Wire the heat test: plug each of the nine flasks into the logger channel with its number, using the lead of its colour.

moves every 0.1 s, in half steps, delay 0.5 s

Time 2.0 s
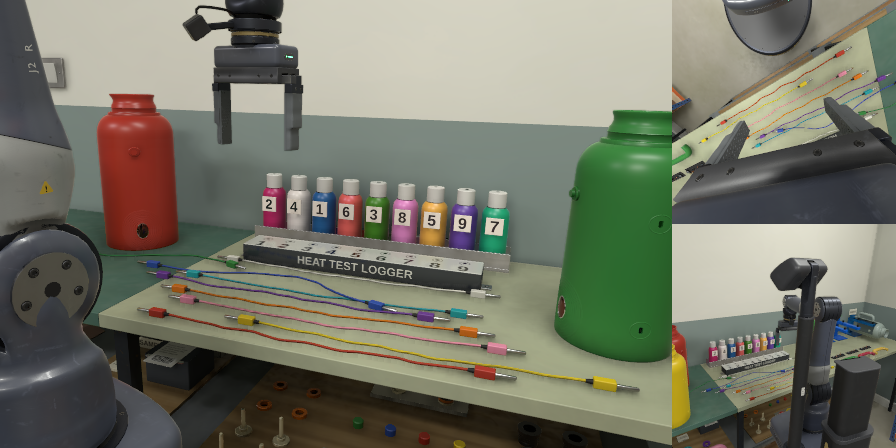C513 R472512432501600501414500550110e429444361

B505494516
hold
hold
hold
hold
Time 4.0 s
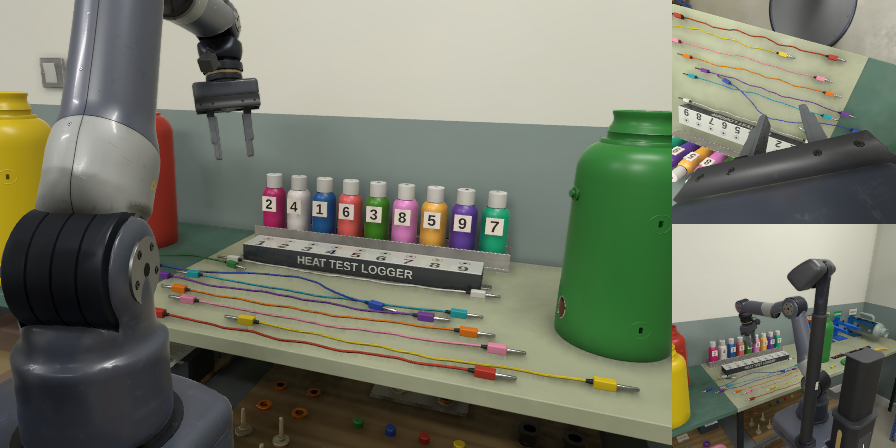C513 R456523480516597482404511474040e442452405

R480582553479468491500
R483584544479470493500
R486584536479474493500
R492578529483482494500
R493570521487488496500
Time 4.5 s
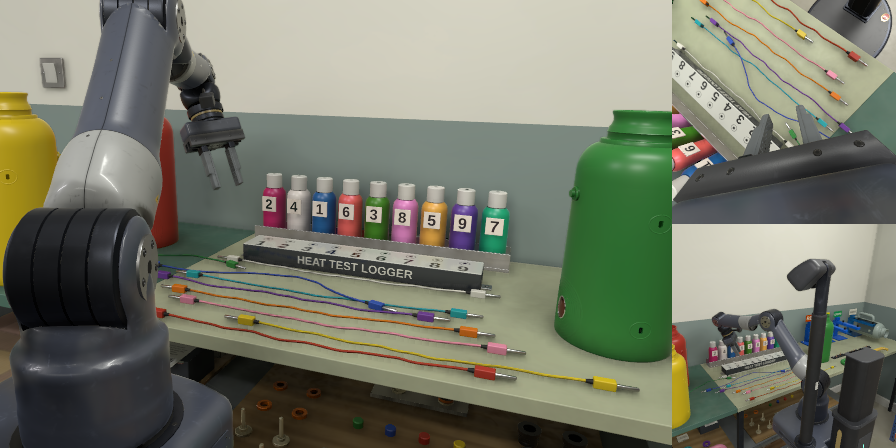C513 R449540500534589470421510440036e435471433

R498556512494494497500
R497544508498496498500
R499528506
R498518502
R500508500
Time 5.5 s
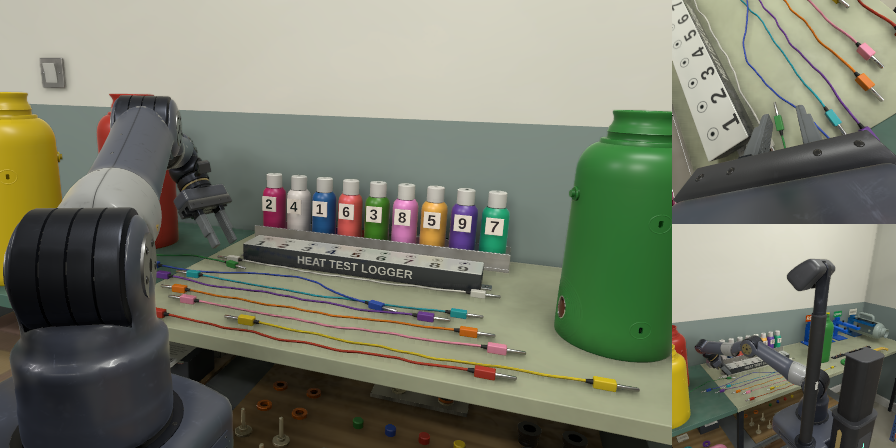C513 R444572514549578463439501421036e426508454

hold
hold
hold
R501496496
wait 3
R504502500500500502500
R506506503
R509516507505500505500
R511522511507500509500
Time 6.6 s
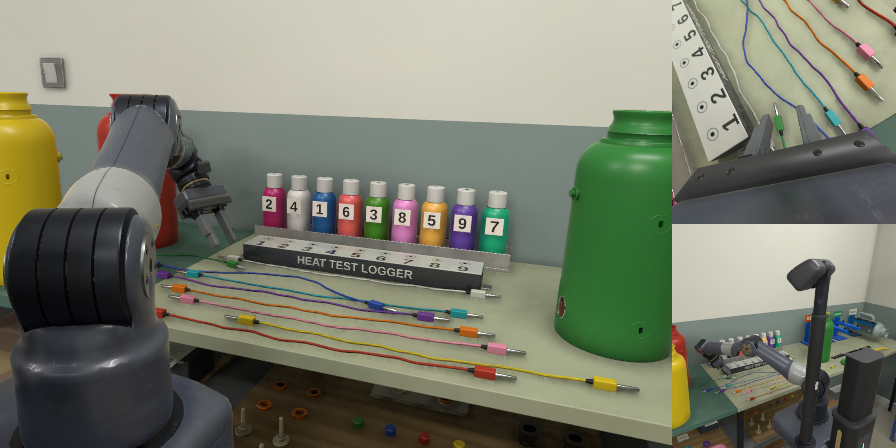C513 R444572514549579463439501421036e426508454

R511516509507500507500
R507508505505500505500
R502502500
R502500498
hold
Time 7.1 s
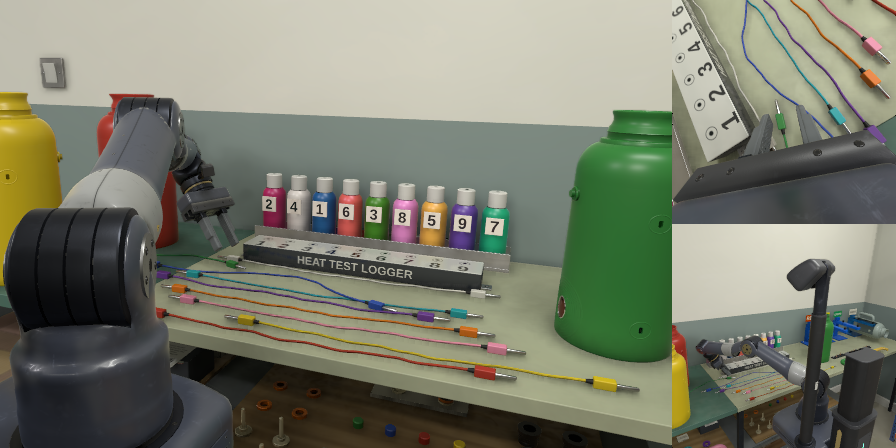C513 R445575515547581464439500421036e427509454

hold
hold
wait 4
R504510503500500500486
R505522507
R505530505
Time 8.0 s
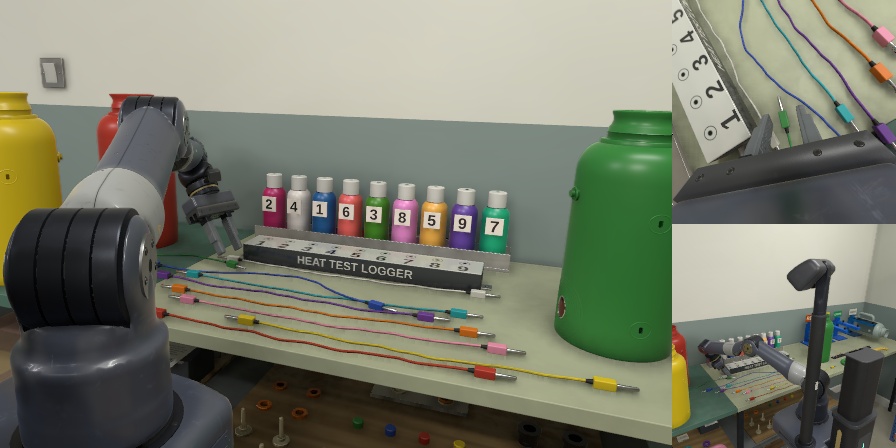C513 R446577516544583466439500421036e429508454

R502526500502500500500
R502520498
R502510498
hold
hold
R500498498500500500478
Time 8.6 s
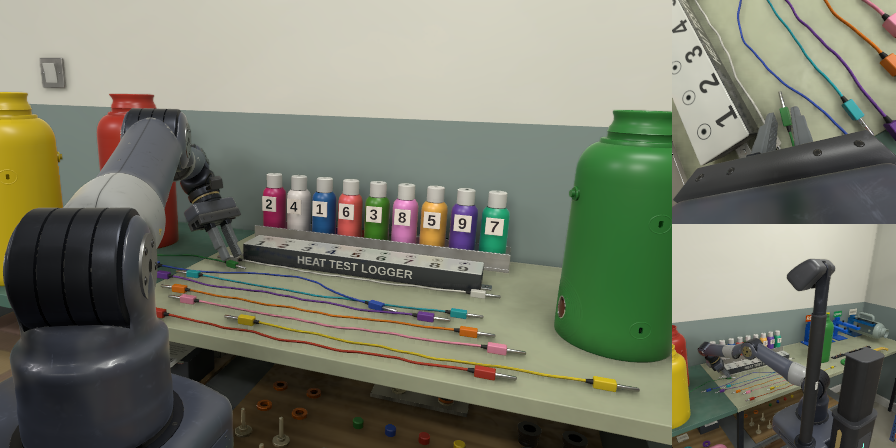C513 R447582518544583466439500421022e429513456

hold
hold
hold
hold
hold
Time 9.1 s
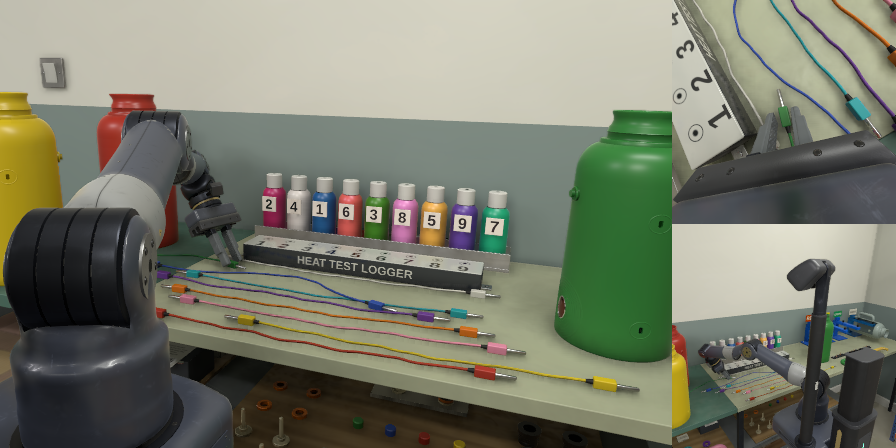C513 R447584518544583467439501421021e429514456

R502484498
R503470496502500502500
R509450493504502501500
R517438488506504501500
R532434478508506501500
R547438470510510503500
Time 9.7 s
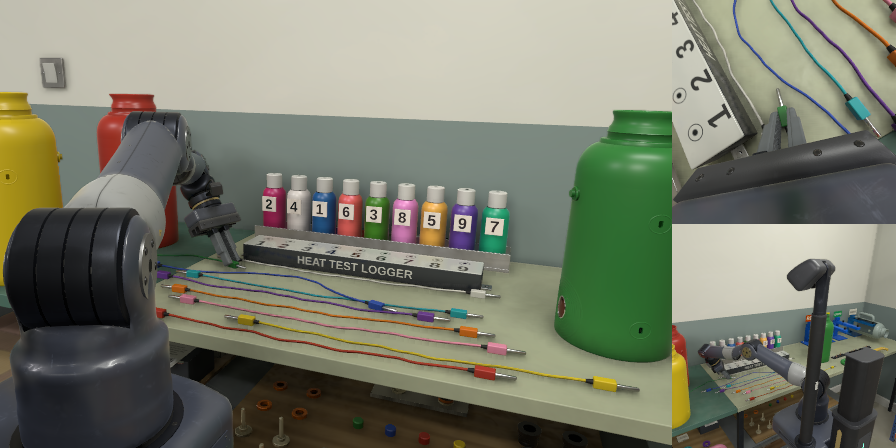C513 R447584518545583467439501421012e429514456

R560444462519514506500
R567448455527518507500
R568452451533522508500
R570456451537524509500
R570460451539526509500
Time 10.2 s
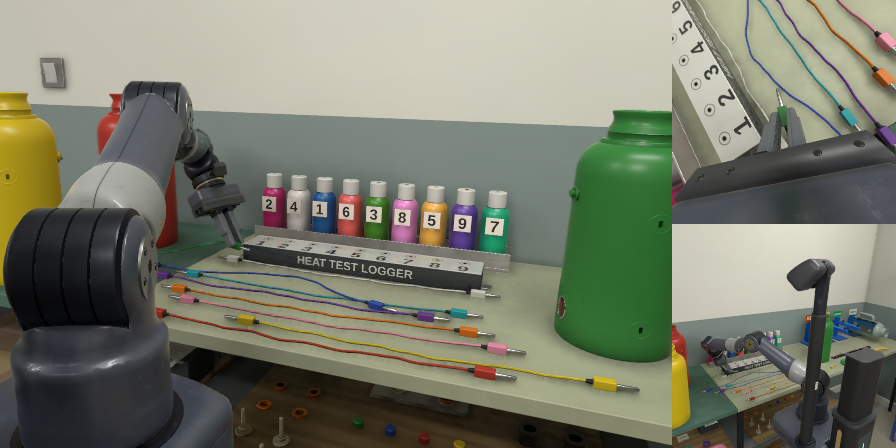C513 R451571515543585469437504422012e432500452

R568460451541530509500
R568464451541532509500
R568466451543532509500
R569470455543534507500
R570474463543536505500
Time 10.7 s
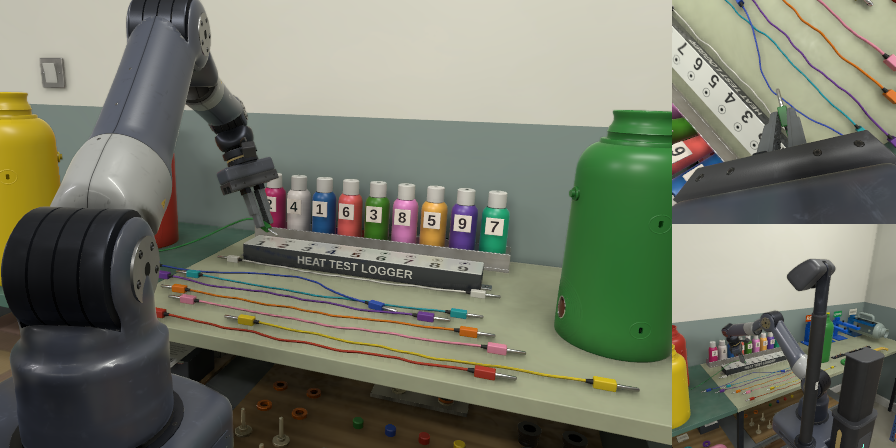C513 R469558504533593486424518438012e444472434

R573478473543536505500
R578482482543536505500
R574486495543534503500
R565490506541530503500
R541496523539524503500
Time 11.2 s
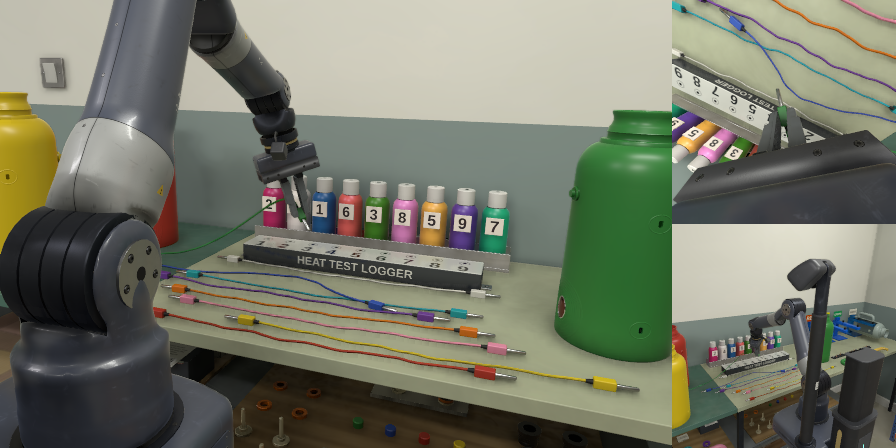C513 R487549491526595516408529473012e451455410

R515502540537518505500
R486510564539510505500
R464514585541506507500
R449518595544504511500
R444518598544502511500
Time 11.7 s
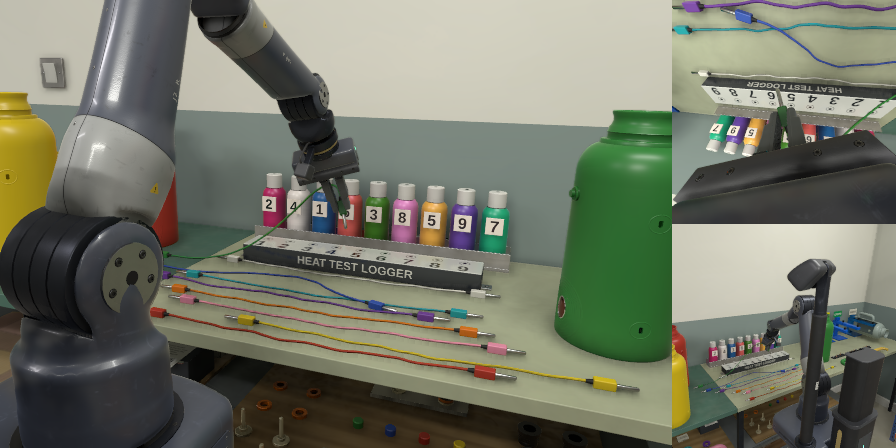C513 R507545488531584543405528515012e455451399

R443520590535498510500
R441524580525496507500
R455528562513494504500
R475532541
R489532526498496502500
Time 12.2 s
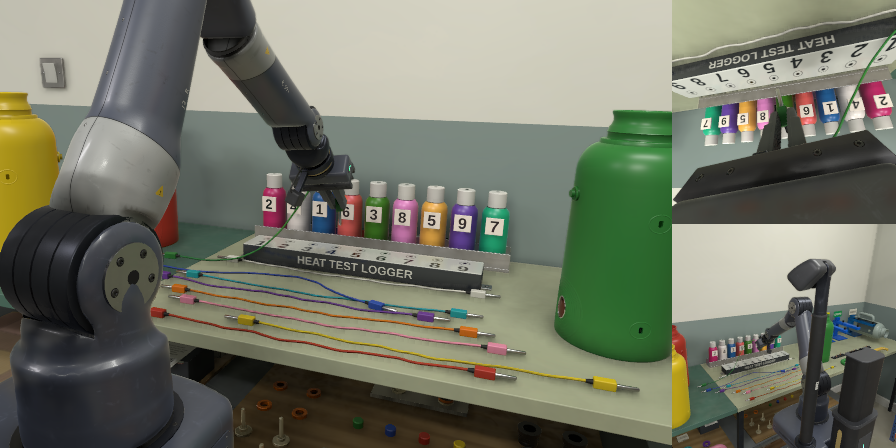C513 R502548506532566568406511533012e457455408

R498530516
R501522510498500500500
R500514504498500500500
R502506500
hold
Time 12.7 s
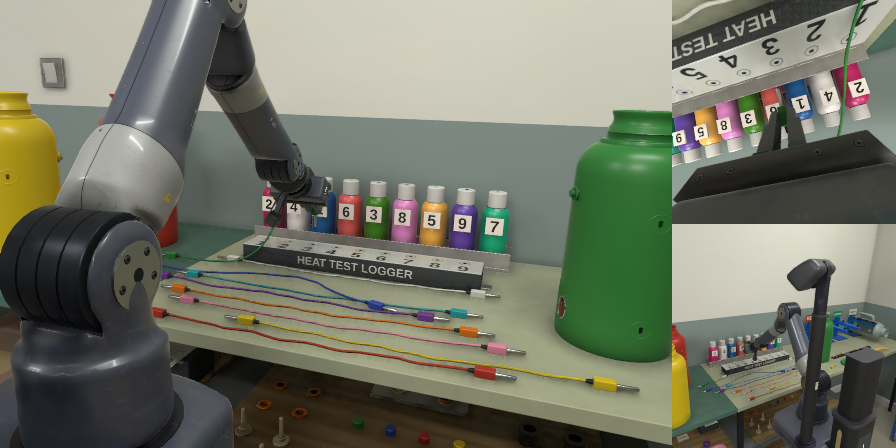C513 R491555525527553580405500532012e457464422

hold
R500498498
hold
hold
hold
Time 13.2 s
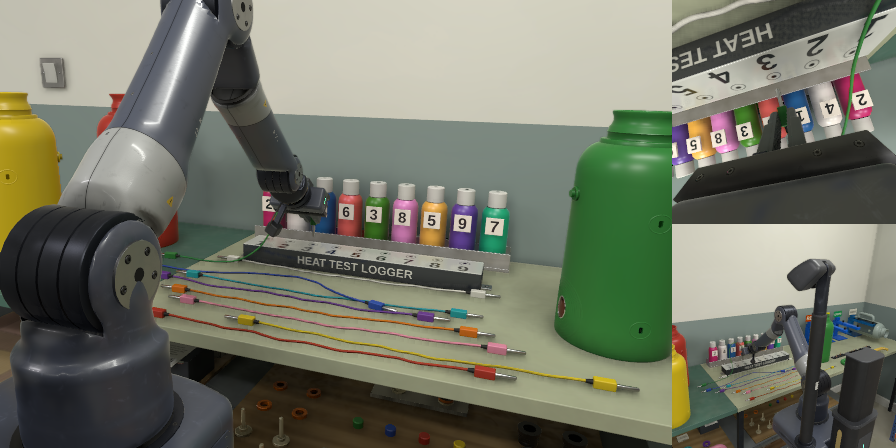C513 R491560528525555580405500531012e458468426

R500504496
R498508496
R498512496
R497512494498500500500
R500512496
R500512498
R500514498
R500514496
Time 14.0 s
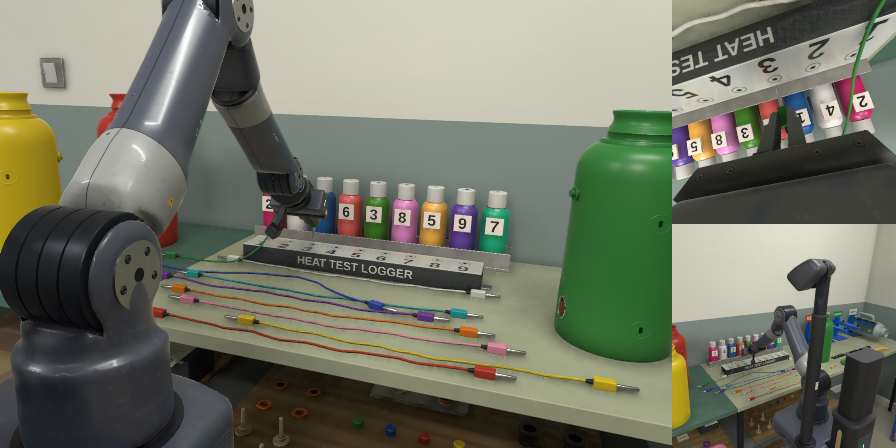C513 R491562528525555580405500530012e458468427

R500510498
R500504498
hold
hold
R500510498
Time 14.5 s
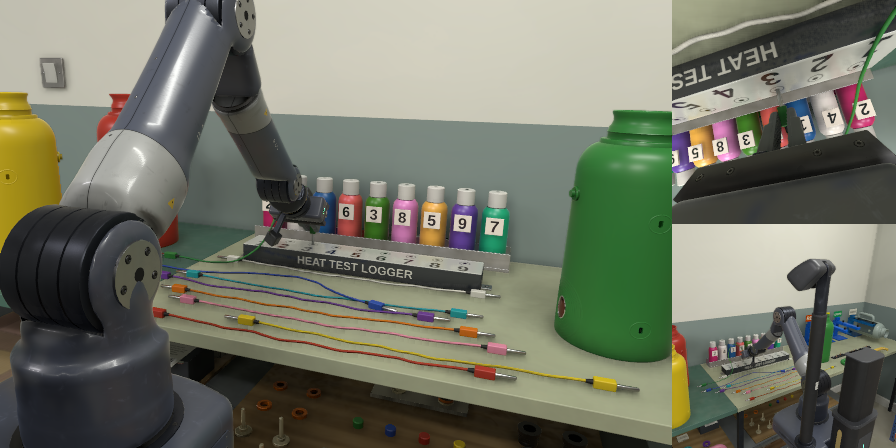C513 R491566528525556579405500531012e458470429

R500522498
R500526498498500500500
R500522498496500500500
R500522498
R500524498
R500524498
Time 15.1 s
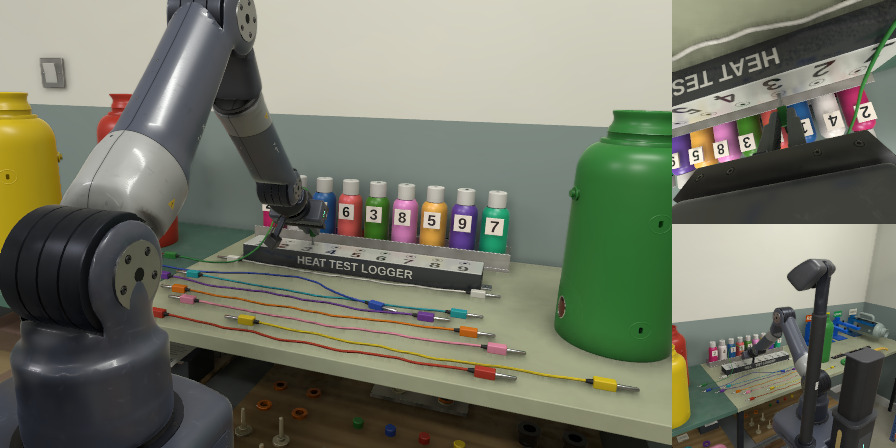C513 R491568528525555579405500531012e459471430

R500522498494500503500
R500526498
R500530498
hold
hold
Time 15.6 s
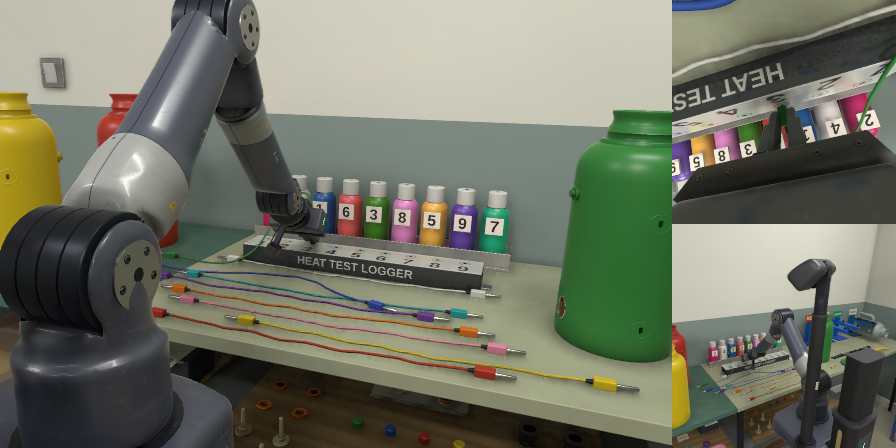C513 R491572528526555579405500531012e459474432

hold
R500518498494500503500
R500508498496500502500
R500500498
R500494498498500500500
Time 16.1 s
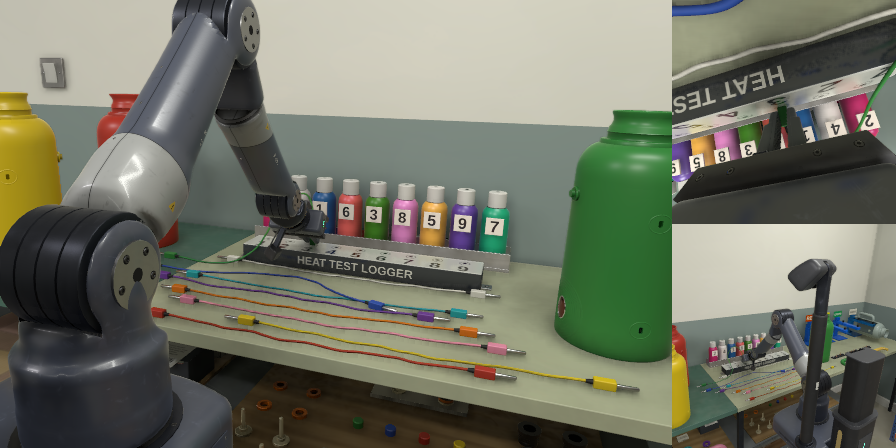C513 R491572528526554580405500531012e460474433

R500494498500500500500
hold
hold
R500496498500500500524
R500498498
hold
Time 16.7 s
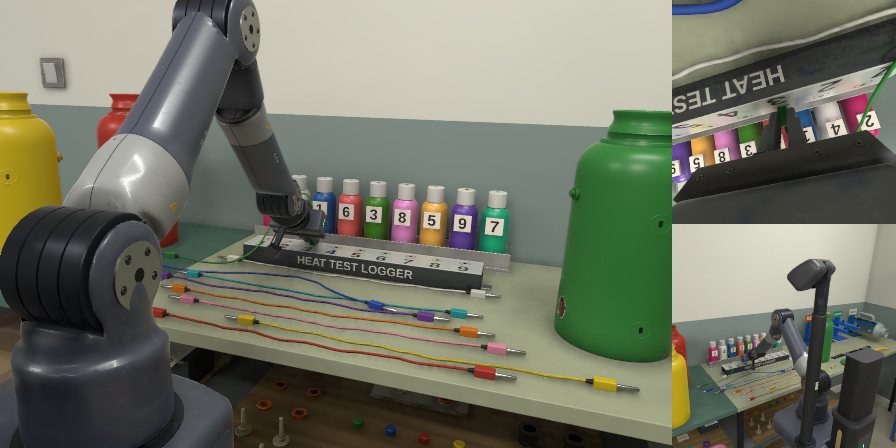C513 R491572528526555579405500531012e459474432

R500500496
R497490488
R493480479500500502500
R486470469501504506500
R479466464500508514500
R468470470497514527500
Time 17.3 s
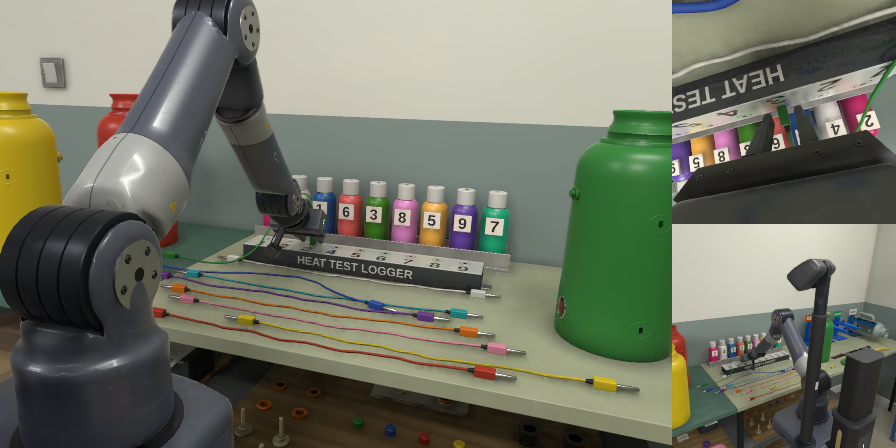C513 R490572528526555579405500530035e459474432

R463478480495522539500
R454484488494526545500
R449484492494526547500
R441486497492524549500
R436490500490524552500
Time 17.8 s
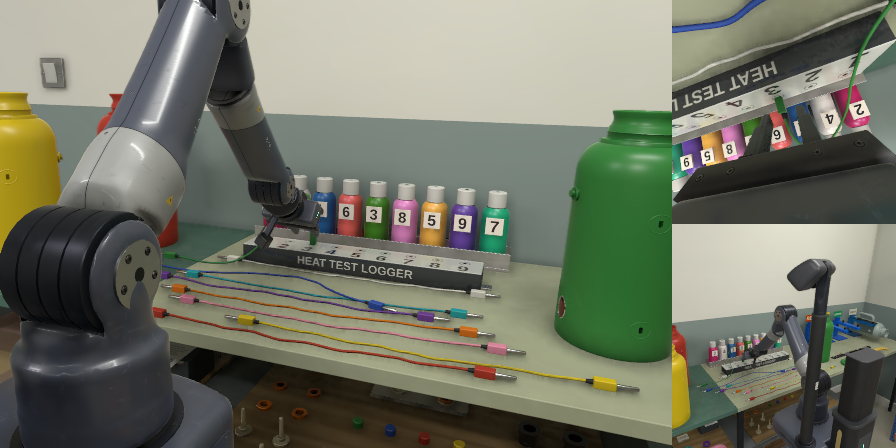C513 R487565521524557578406493534036e457467426

R430492505490524550500
R426494505490522550500
R426496507488522550500
R425498511484522550500
R425502513482520549500
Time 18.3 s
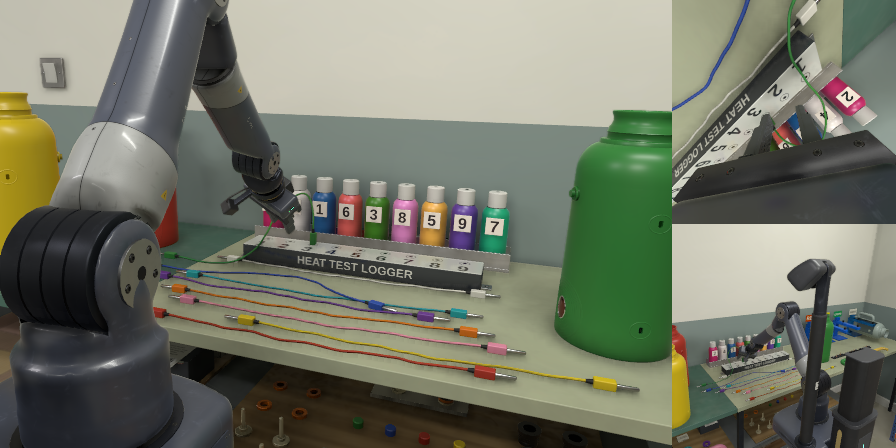C513 R473562519513571569428459556036e452462420

R423504514482518549500
R425506513480518549500
R427508515478518549500
R427512515476518547500
R431514515475516545500
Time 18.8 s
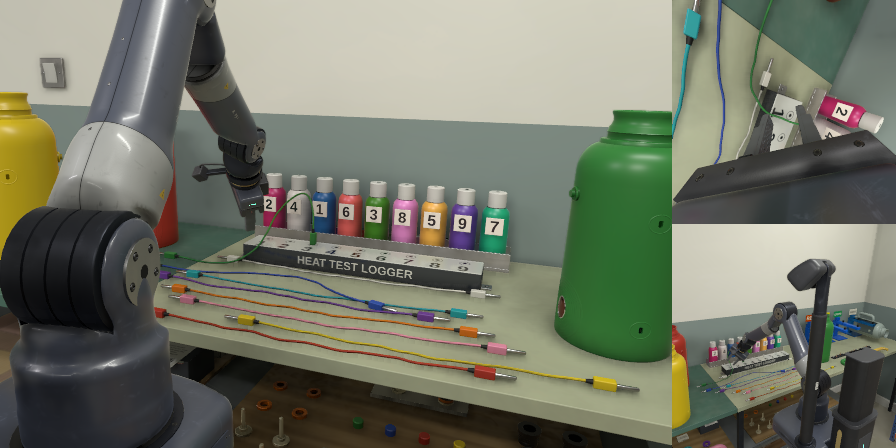C513 R453561522491580559467441574036e448462421

R436516516473516546500
R437518516471516546500
R443520513471514544500
R451520510471512540500
R459522509474508533500
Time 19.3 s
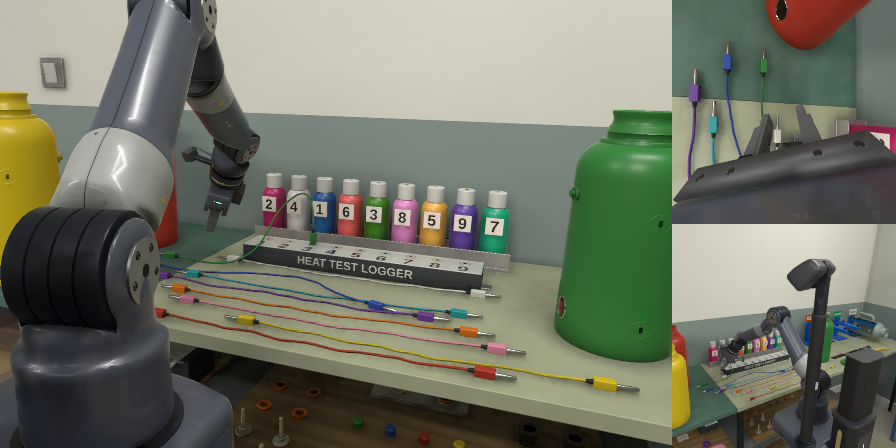C513 R431564527461580545509455589036e446470431

R463522507477506529500
R466524504484502518500
R472524503491500509500
R482518502497498504500
R492510499
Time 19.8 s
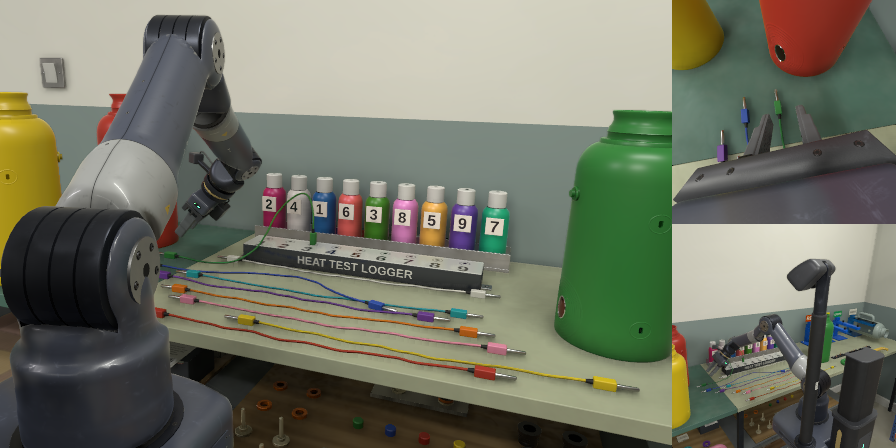C513 R417570531438572532531485594036e446481441

R496504499
hold
hold
hold
hold
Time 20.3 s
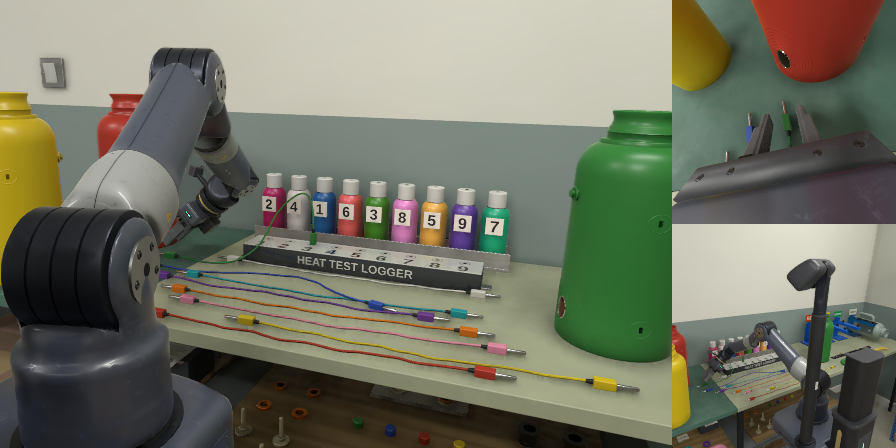C513 R410576532430567524533500595036e445491447

R500510496500506500487
R499522494500512500500
R499528494
R500526496
R500520498
R502510500
hold
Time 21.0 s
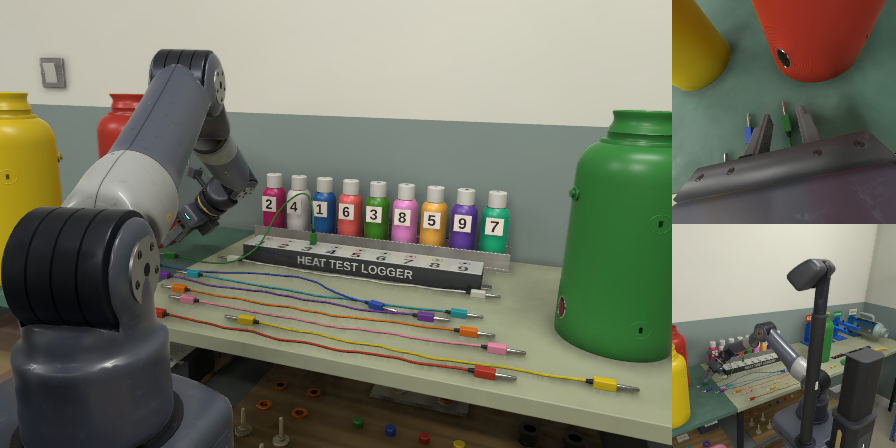C513 R409577532430567526534500594032e445491448

hold
R500498498500502502477
hold
R502498498500500500500
hold
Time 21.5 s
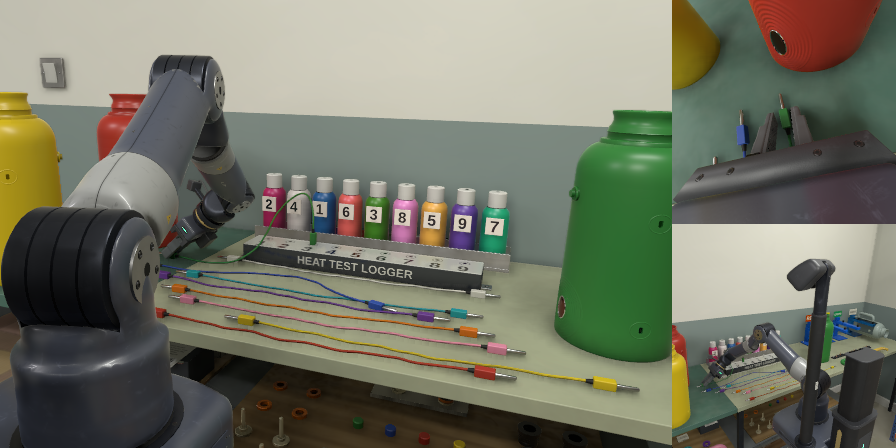C513 R409584532431567528537500593023e444493449

hold
hold
hold
hold
R500488498
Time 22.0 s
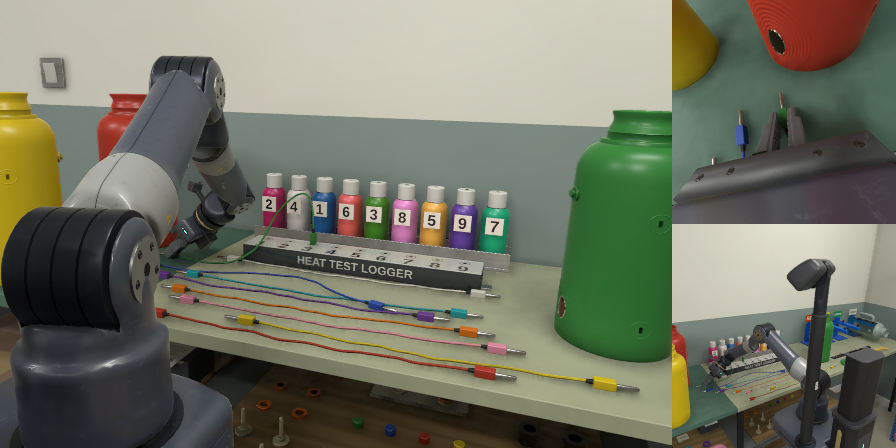C513 R409584532431566528538500592012e444494449

R502476498
R512456497504500500500
R524436497508502497500
R542422495513500494500
R558416493517498490500
R575418489520496483500
R587424483522494479500
R596432482521494477500
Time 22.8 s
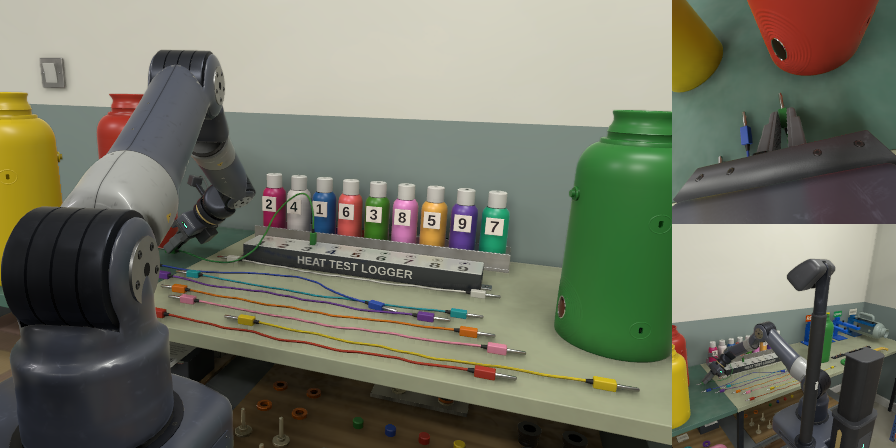C513 R410579532431566529538499592012e445491447

R603438483519496475500
R609444482519496473500
R611450482517498474500
R613456482515498474500
R617458483517498472500
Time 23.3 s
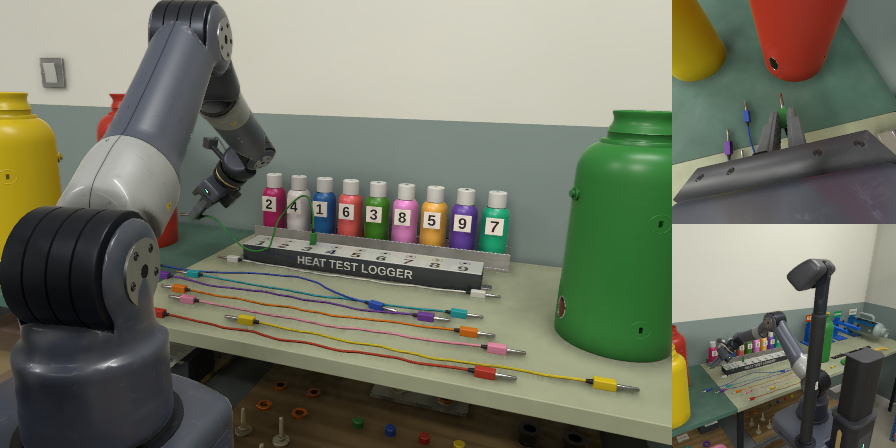C513 R427558529439569539535479591012e450475435

R617462483514496470500
R617466485512496468500
R622468489512496468500
R622472491512494466500
R622474493509492463500
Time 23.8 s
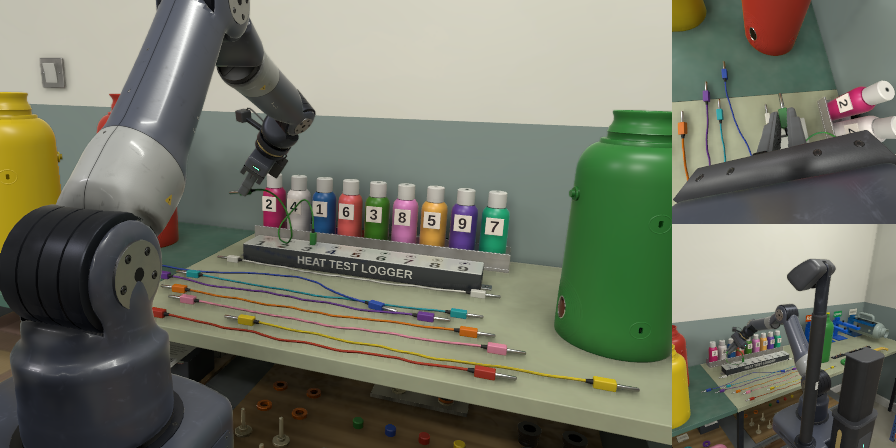C513 R459543524457575550522455586012e459465422

R619476497507490459500
R615478502507486457500
R610482508504482455500
R599486518502478451500
R584488526500474450500
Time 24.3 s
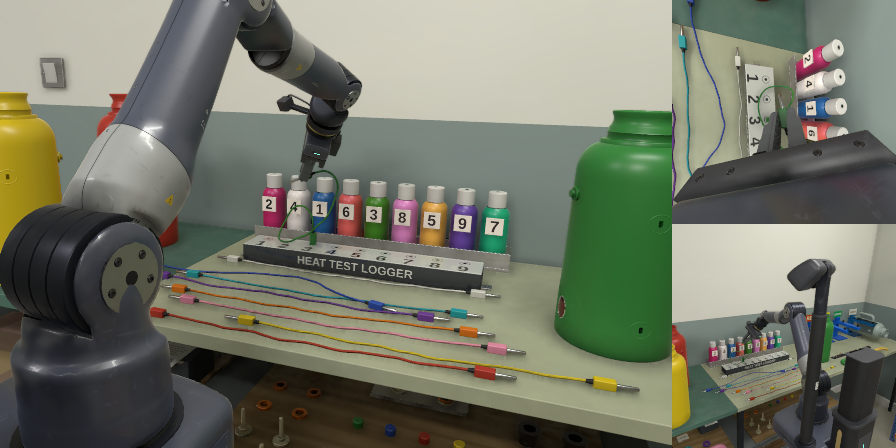C513 R489535521475578557505442582012e466463418

R563490532498472450500
R545492537496470450500
R526496543494466452500
R512496547492466455500
R500498548493468457500
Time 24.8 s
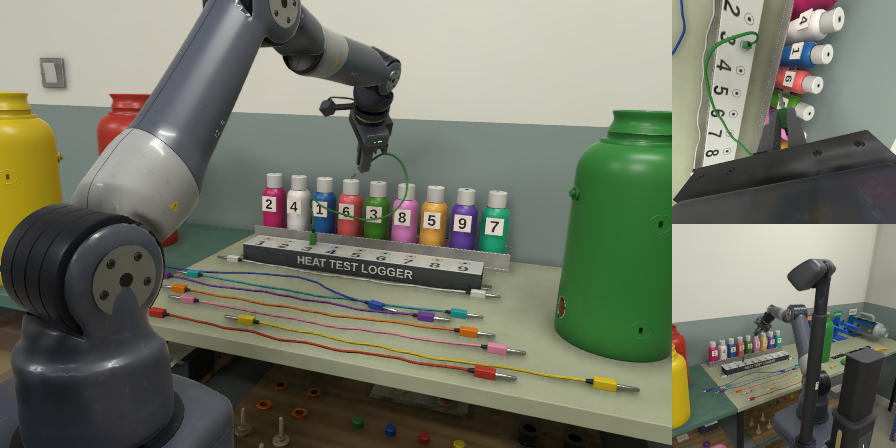C513 R519530523499581559468444577012e474469420

R492498547493468459500
R491498543494472467500
R491498539497480472500
R494500535500486482500
R496500529503492490500
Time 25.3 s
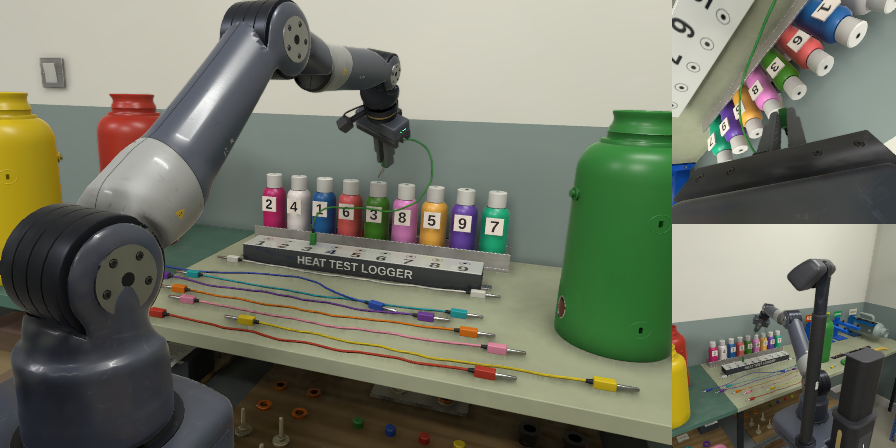C513 R530528536520580557425476561012e475480431

R500500518
R501498510504500498500
R500500504
hold
R500498498
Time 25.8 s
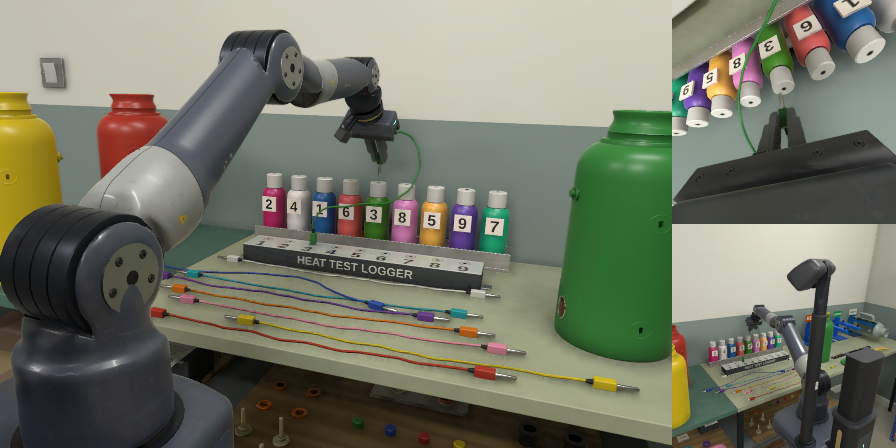C513 R528528546529576558411499545012e474486437

hold
hold
hold
hold
R500508498
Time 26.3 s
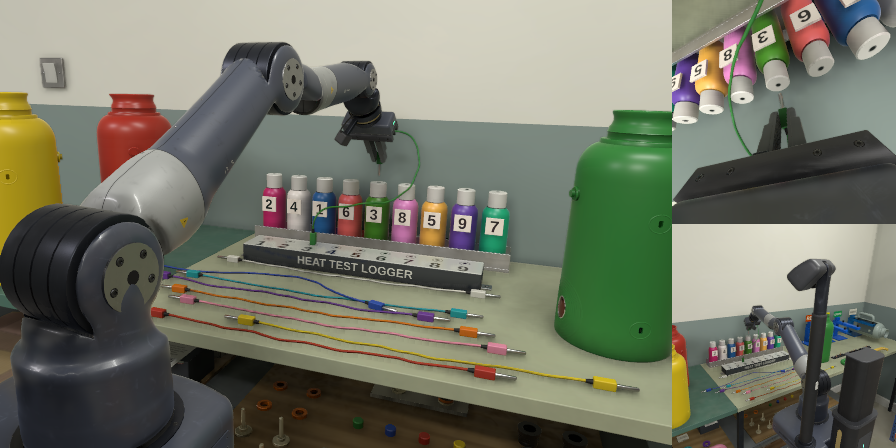C513 R529529550530574560410500544012e474489439

R498516496
R498516496
R498512498
R500514498
R500516498
R500510498
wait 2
